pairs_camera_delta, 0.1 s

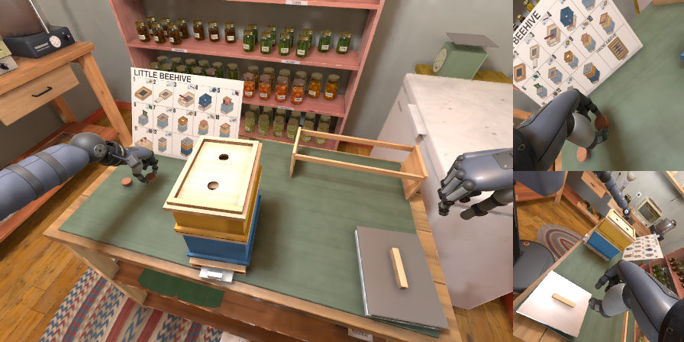R 353 72 414, 0 69 72, -98 -14 14, 9, tips 15 30 125, 15 65 125, 6 43 74, -10 40 66, -21 39 60. L -340 15 750, 0 69 72, -35 67 -65, 14, tips 15 -26 124, 15 -68 125, 6 -44 67, -10 -40 60, -21 -40 54. Base. Camera 1419, 0 -69 -72

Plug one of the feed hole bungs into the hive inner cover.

R: position x=+0 y=+0 z=+0 grip=-1 thumb thumb_x=+0 thumb_y=+0 thumb_z=+0 index index_x=+0 index_y=+0 index_z=+0 middle middle_x=+0 middle_y=+0 middle_z=+0 ring ring_x=+0 ring_y=+0 ring_z=+0 little little_x=+0 little_y=+0 little_z=+0 | L: position x=+29 y=-20 z=-39 rotation rx=-0.2 ry=-1.0 rz=-1.1 grip=-14 thumb thumb_x=+1 thumb_y=-14 thumb_z=-4 index index_x=+2 index_y=+14 index_z=-4 middle middle_x=+0 middle_y=+0 middle_z=-3 ring ring_x=+0 ring_y=-1 ring_z=-2 little little_x=+0 little_y=+0 little_z=-1
